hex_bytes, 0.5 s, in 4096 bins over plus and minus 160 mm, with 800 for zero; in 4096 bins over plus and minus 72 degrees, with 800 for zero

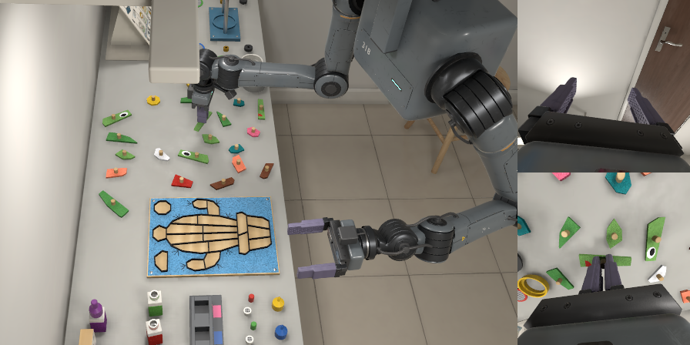R -59 1402 1429, 0 100 1, -18 0 -98, 11. L 167 1072 727, -99 3 -16, 16 0 -99, 94. Base. Camera 1470, 6 75 65, 100 -8 0

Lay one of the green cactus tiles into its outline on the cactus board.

A20E187D17FC8023B9FF3800800800800800800000800800800
